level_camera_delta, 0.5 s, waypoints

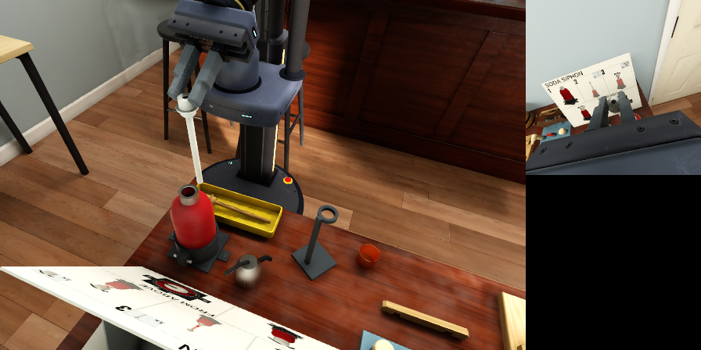R -92 217 364, -34 57 -75, -91 0 41, 21. Camera 590, 3 71 70, 100 -4 0

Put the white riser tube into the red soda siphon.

R479501502500505500479
